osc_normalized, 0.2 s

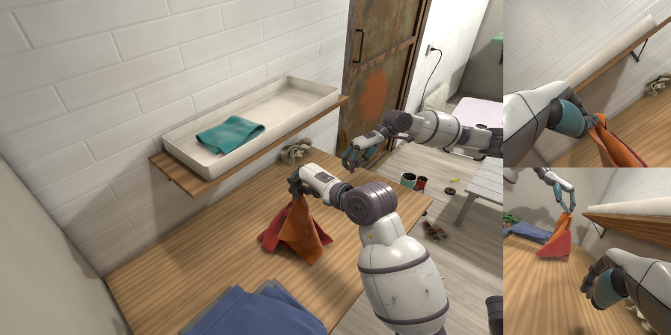R 714 -304 111, 27 35 -90, 76 50 42, 0, tips 19 66 145, 31 64 151, 5 67 151. L 839 54 273, 49 -22 -84, -71 45 -54, 0, tips 43 -62 148, 25 -69 154, 7 -57 149. Base. Camera 689 638 844, 36 -71 -61, -92 -37 -11

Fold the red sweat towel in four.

[-0.004, 0.019, 0.038, 0.033, -0.015, -0.020, 0.67, 0.000, -0.008, 0.000, 0.000, 0.007, 0.001, -0.006, 0.002, 0.002, -0.021, -0.032, 0.117, -0.022, -0.022, -0.001, 1.00, 0.000, 0.000, 0.000, 0.000, 0.000, 0.000, 0.000, 0.000, 0.000, 0.000, 0.000, 0.000]
